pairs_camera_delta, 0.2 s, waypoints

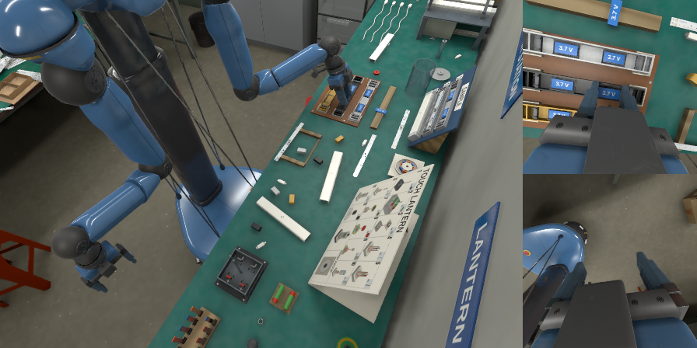R -420 288 882, 10 58 81, -62 67 -41, 94. L 333 -300 1189, 43 64 64, -50 76 -42, 40. Base. Camera 908, -12 -54 -83

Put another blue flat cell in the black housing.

R: position x=+0 y=+0 z=+0 | L: position x=-1 y=+0 z=+1 rotation rx=+0.2 ry=-0.3 rz=+0.1 grip=-8 | base forward=+0 left=+0 turn_left=+0.0
